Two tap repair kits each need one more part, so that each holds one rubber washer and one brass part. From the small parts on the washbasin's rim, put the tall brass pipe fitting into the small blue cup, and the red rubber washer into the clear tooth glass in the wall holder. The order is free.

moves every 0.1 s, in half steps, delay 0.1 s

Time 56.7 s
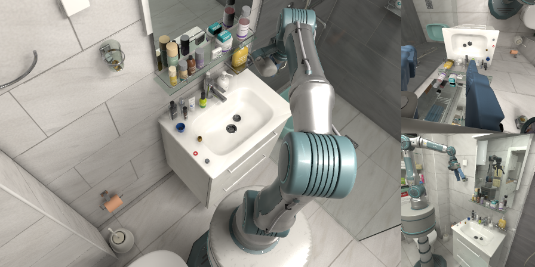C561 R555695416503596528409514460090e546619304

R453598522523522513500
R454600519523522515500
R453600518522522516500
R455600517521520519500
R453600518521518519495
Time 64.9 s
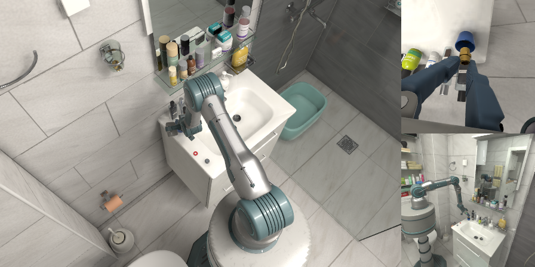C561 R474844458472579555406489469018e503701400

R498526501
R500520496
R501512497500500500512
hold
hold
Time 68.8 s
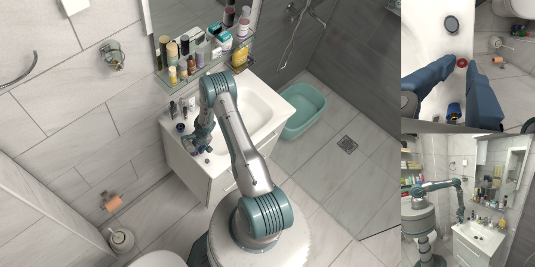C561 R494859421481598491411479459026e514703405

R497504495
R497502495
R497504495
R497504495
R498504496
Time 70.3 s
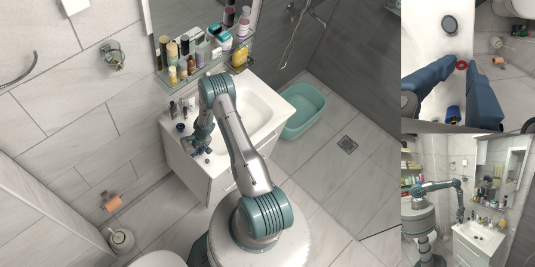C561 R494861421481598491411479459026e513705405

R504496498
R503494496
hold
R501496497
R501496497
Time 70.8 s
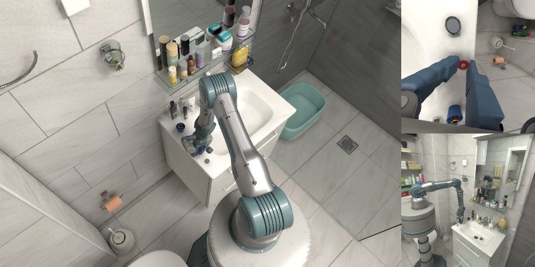C561 R495861421481598492411480459020e514705406

R503500496
R503502496
R500502496
R498500496
R497500495
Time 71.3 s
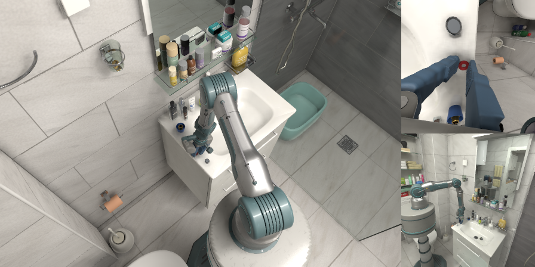C561 R495861421481598491411480459020e514705406

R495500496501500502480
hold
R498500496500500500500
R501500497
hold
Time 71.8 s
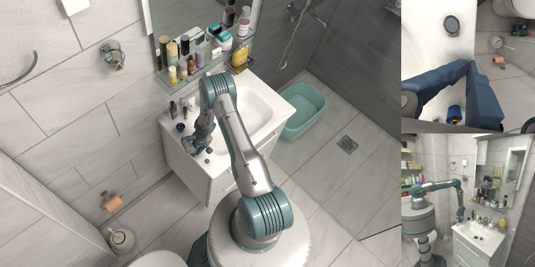C561 R495861421481598491411479459002e514705406

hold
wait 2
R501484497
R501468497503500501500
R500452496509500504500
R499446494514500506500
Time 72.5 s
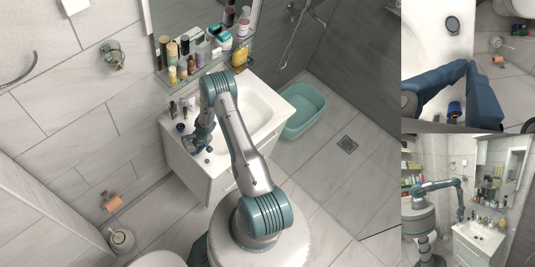C561 R495857421480598493411479459003e514702405

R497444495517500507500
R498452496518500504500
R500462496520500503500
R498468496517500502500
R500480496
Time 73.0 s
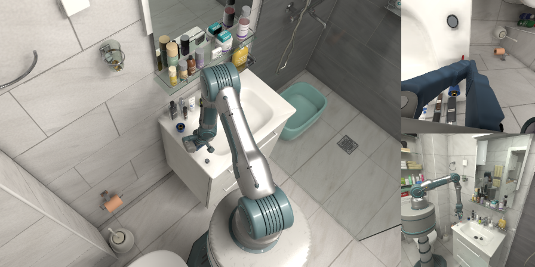C561 R494846421476597506412481456000e515690402

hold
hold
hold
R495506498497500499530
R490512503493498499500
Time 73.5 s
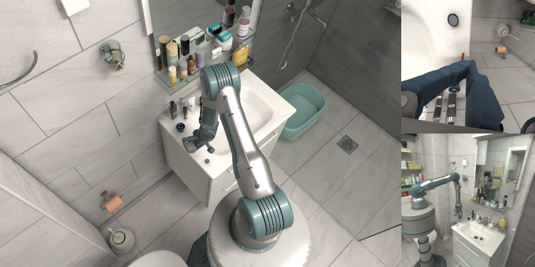C561 R494844421476597510412482456000e515687401

R488518504489498497500
R491518505487498496500
R490518503487498496500
R495518503487500496500
R496522500484500495500
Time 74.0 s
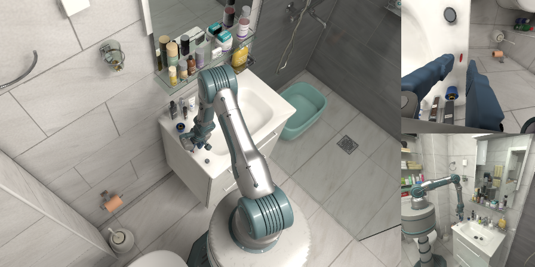C561 R491849423478598499412480456030e513693402

R499524498486500494500
R501520497
R500512496497500499500
R500504496
hold
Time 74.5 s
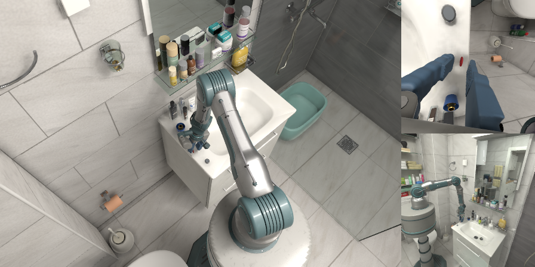C561 R491854423481598491412479458030e512699404

hold
R501498497
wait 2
R504506498500498500492
R504516500
R505522502500498500500
R505522502
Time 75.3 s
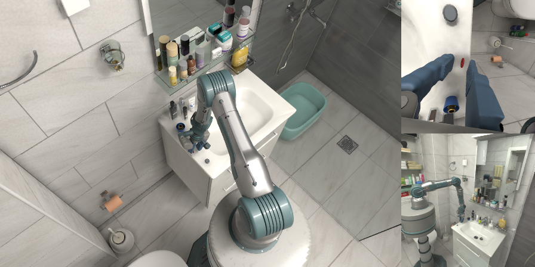C561 R492856424481598490412479457030e513701404

R504518500
R504512498
hold
hold
R501498497
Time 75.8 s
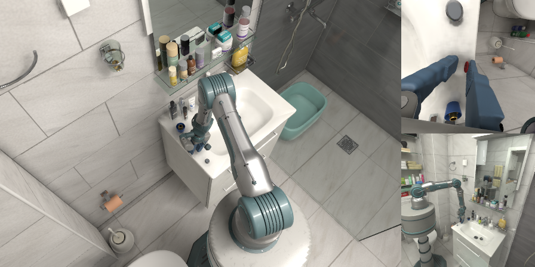C561 R493861424481598490412479457022e513706405

R501498497502500499478
hold
hold
hold
hold
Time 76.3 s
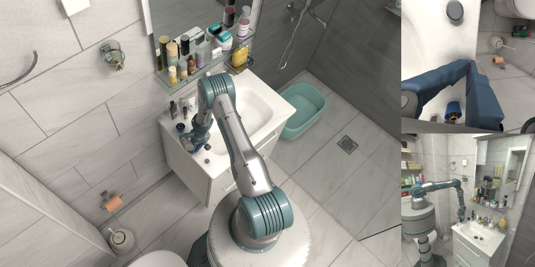C561 R493861424482598491412480456002e513705405

hold
R500482496
R500466496504500503500
R498450496510500506500
R499442494515500508500
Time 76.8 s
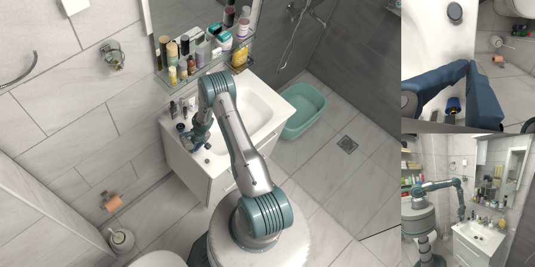C561 R493857424481598493413479456002e513702405

R498442496517500507500
R498452496516500505500
R498462496518500504500
R497464495518500504500
R499462494520500503500
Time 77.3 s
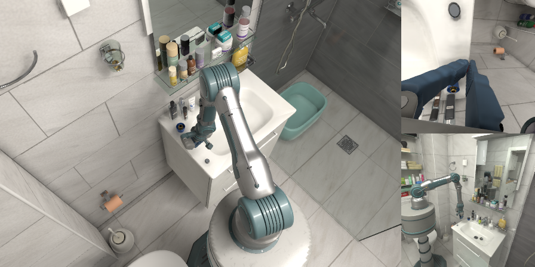C561 R492845424476597507413482453002e514689402

R498460496523502502500
R499458498525502501500
R497454499528504501500
R496446500532504501500
R496438500537506501500
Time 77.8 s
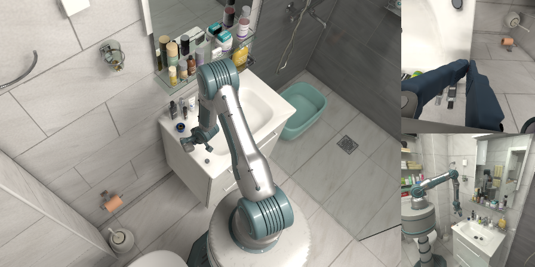C561 R491834424474593527413490452002e512680397

R496432497539506502500
R494422496539506505500
R488410495537504510500
R485398492531500511500
R483390489518498509500
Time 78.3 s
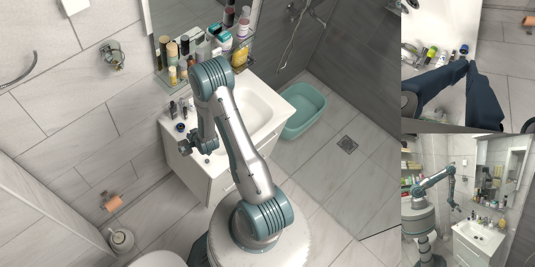C561 R490815424472578556411501454002e507671390

R480386488505496504500
R477386487499496503500
R476386488498494501500
R476386488500494500500
R474386489500494500500
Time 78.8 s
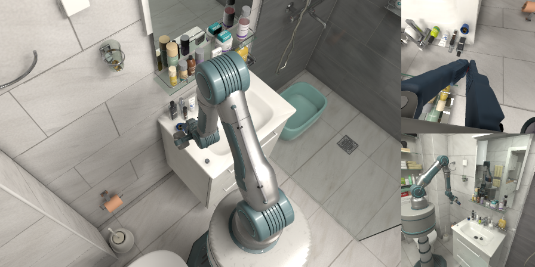C561 R484786421468575558413501451002e512647372

R472388490501494502500
R472388490501494502500
R470388491500492500500
R468388490500492500500
R467390492498492501500
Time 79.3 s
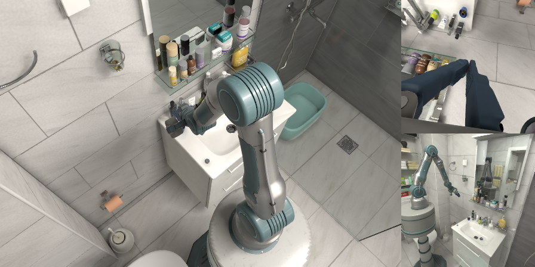C561 R477758419465574557416501446002e524628346

R465390493498494501500
R464390496500494500500
R463396494500492500500
R466408495500492500500
R469420496500494500500
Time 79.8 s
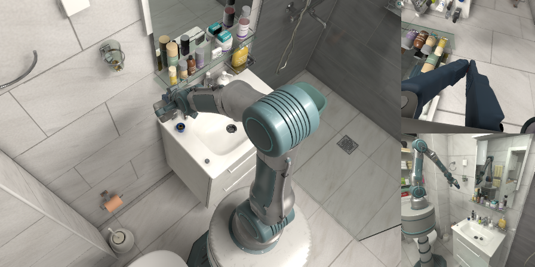C561 R468732418461575554419500441002e535621326

R465420498500496500500
R460408500500494500500
R455398501500494500500
R453394504501492502500
R447398507501492502500
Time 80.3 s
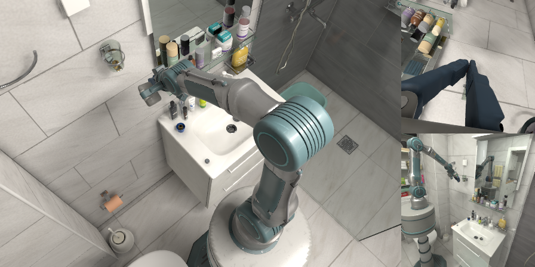C561 R460712419459575552422500438002e540619319

R442402514501492502500
R439408520500494500500
R437416526500494500500
R437428530501494502500
R440446533
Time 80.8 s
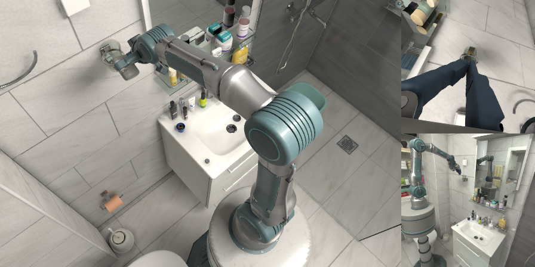C561 R444688423456575549425500433002e536620322

R447464536
R455478535501498502500
R466490531
R478496523
R489498513
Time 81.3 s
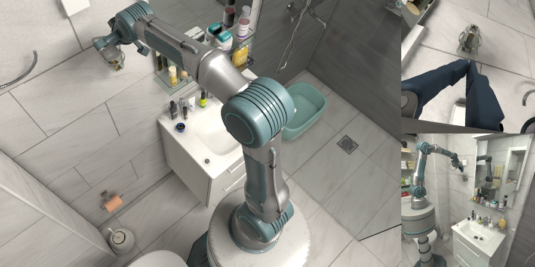C561 R431680432455575548427500432002e526623332

hold
R502496499
hold
hold
hold
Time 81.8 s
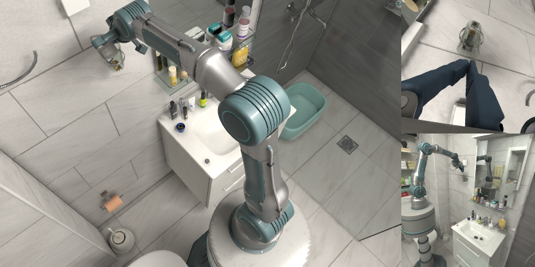C561 R429680434454575548427500432002e525624334

hold
hold
hold
R505498497
hold
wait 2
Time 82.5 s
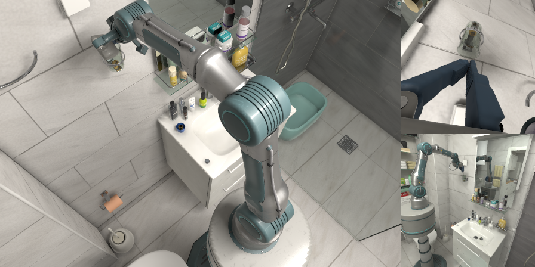C561 R430680434454575548427500432002e525624333

R494500505
R486506512
R481518519
R479526520
R482530518
R488534511
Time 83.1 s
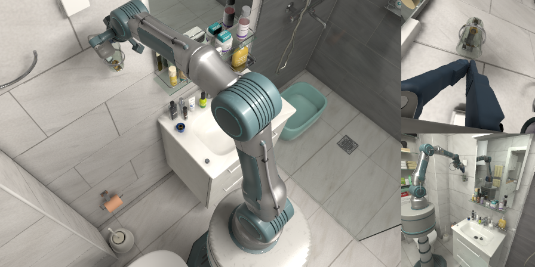C561 R426683438454575548427500432002e521626337

R494532505
R496528502
R498520501
R500514500
hold
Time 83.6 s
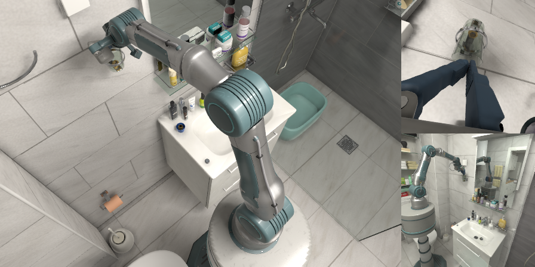C561 R423692440454575548427500432002e518628340

R504500498
hold
hold
R504498498500498500510
R502498499500498500507
hold
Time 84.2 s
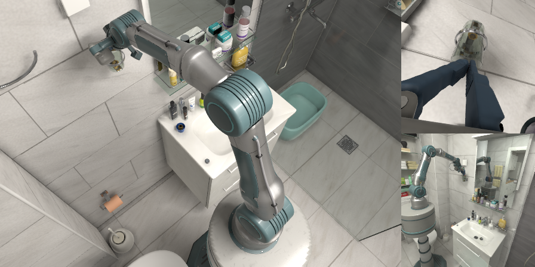C561 R423693440454575548427500431002e518628341

hold
R503494496
R506482495
R511468490
R520454478
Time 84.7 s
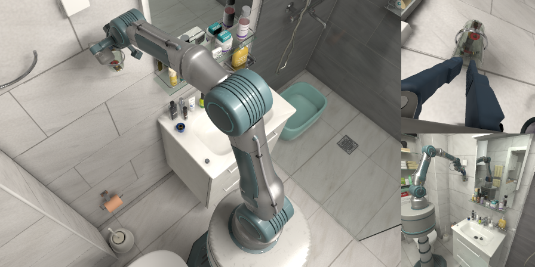C561 R423692440454575548428500431013e518628340

R534448462
R550450445
R563458434500500500540
R565472433500500500540
R558482438499500498540
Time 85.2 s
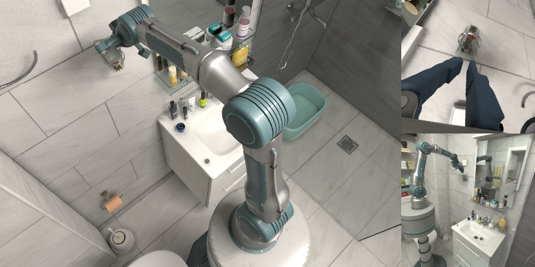C561 R433681430454574548428500431013e528622330

R549490450499500498540
R540492459499500498540
R531494468499500498537
R522494477
R513498486
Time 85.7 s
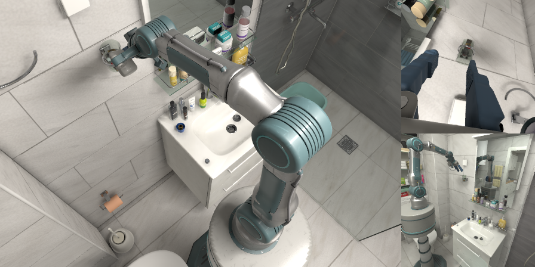C561 R444678418454574549428500431069e539619318

hold
R501498497
hold
hold
hold
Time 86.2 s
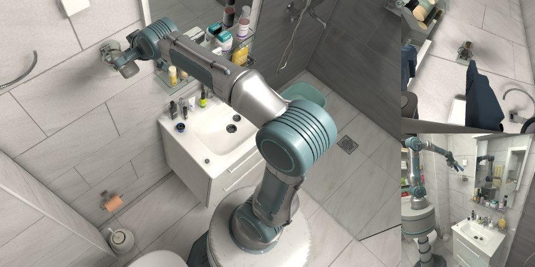C561 R445678417454575548428500431090e541619317

hold
hold
hold
hold
hold
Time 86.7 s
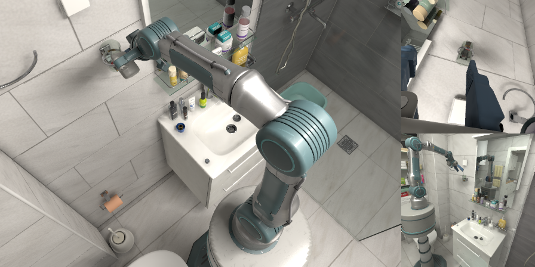C561 R446678417454575548428500431090e541619317

hold
